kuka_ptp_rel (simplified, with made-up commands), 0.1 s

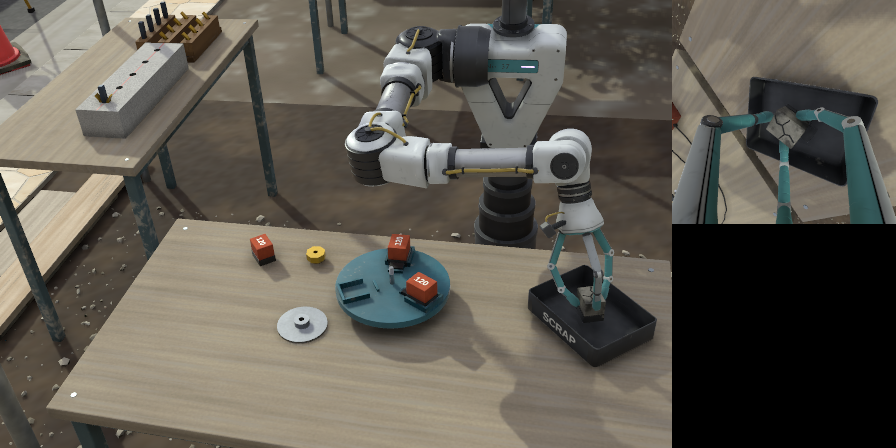R joints 93 9 -84 97 -112 82 68, 525 190 74, 32 22 -92, -88 -29 -37, 40, tips 0 -25 198, 24 14 199, -24 14 199. Torso joints 247. Base. Camera 1722 85 1125, -77 -25 -59, -24 97 -9

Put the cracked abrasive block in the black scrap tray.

PTP_REL {A1 -0.54, A2 0.11, A3 -0.41, A4 0.06, A5 -0.59, A6 -0.43, A7 0.09}
GRIP(25.8)
SET_thumb({thumb_x 0.0, thumb_y -1.1, thumb_z -0.2})
SET_index({index_x 2.9, index_y 0.0, index_z 0.8})
SET_middle({middle_x -3.8, middle_y 1.4, middle_z 1.0})
